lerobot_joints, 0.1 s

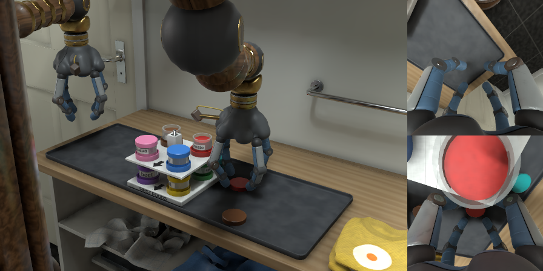R joints -4 10 -14 68 2 -77 47, 578 -108 32, 0 0 -100, 87 -50 0, 61, tips 0 -40 179, 41 0 179, 0 41 179, -41 0 179. L joints 5 2 8 91 0 -92 -18, 540 347 123, 0 0 -100, -100 9 0, 62, tips 0 41 179, 41 0 178, 0 -40 179, -40 0 178. Torso joints 763. Base. Camera -342 -539 571, 80 46 -39, 50 -86 1
{"right_j1.pos": -4.1, "right_j2.pos": 10.1, "right_j3.pos": -13.8, "right_j4.pos": 67.6, "right_j5.pos": 2.3, "right_j6.pos": -77.3, "right_j7.pos": 47.1, "right_grip.pos": 31, "right_thumb_x.pos": 0.0, "right_thumb_y.pos": -40.4, "right_thumb_z.pos": 178.9, "right_index_x.pos": 40.8, "right_index_y.pos": -0.2, "right_index_z.pos": 179.0, "right_middle_x.pos": -0.1, "right_middle_y.pos": 40.6, "right_middle_z.pos": 178.8, "right_ring_x.pos": -40.7, "right_ring_y.pos": -0.2, "right_ring_z.pos": 178.8, "left_j1.pos": 5.4, "left_j2.pos": 1.5, "left_j3.pos": 7.7, "left_j4.pos": 90.5, "left_j5.pos": -0.2, "left_j6.pos": -91.7, "left_j7.pos": -18.1, "left_grip.pos": 32, "left_thumb_x.pos": 0.0, "left_thumb_y.pos": 40.8, "left_thumb_z.pos": 178.7, "left_index_x.pos": 40.7, "left_index_y.pos": 0.5, "left_index_z.pos": 178.5, "left_middle_x.pos": -0.1, "left_middle_y.pos": -40.5, "left_middle_z.pos": 178.6, "left_ring_x.pos": -40.2, "left_ring_y.pos": 0.0, "left_ring_z.pos": 178.3, "t1.pos": 762.8, "forward.pos": 0.0, "left.pos": 0.0, "turn_left.pos": 0.0}

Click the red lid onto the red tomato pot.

{"right_j1.pos": -4.2, "right_j2.pos": 10.4, "right_j3.pos": -13.8, "right_j4.pos": 65.9, "right_j5.pos": 2.4, "right_j6.pos": -75.7, "right_j7.pos": 47.1, "right_grip.pos": 32, "right_thumb_x.pos": 0.0, "right_thumb_y.pos": -40.5, "right_thumb_z.pos": 178.9, "right_index_x.pos": 40.3, "right_index_y.pos": -0.2, "right_index_z.pos": 178.9, "right_middle_x.pos": -0.1, "right_middle_y.pos": 40.2, "right_middle_z.pos": 178.7, "right_ring_x.pos": -40.2, "right_ring_y.pos": -0.2, "right_ring_z.pos": 178.8, "left_j1.pos": 5.5, "left_j2.pos": 1.5, "left_j3.pos": 7.8, "left_j4.pos": 90.5, "left_j5.pos": -0.2, "left_j6.pos": -91.7, "left_j7.pos": -18.1, "left_grip.pos": 32, "left_thumb_x.pos": 0.0, "left_thumb_y.pos": 41.0, "left_thumb_z.pos": 178.7, "left_index_x.pos": 40.0, "left_index_y.pos": 0.5, "left_index_z.pos": 178.4, "left_middle_x.pos": -0.1, "left_middle_y.pos": -40.6, "left_middle_z.pos": 178.6, "left_ring_x.pos": -39.7, "left_ring_y.pos": 0.0, "left_ring_z.pos": 178.4, "t1.pos": 762.8, "forward.pos": 0.0, "left.pos": 0.0, "turn_left.pos": 0.0}
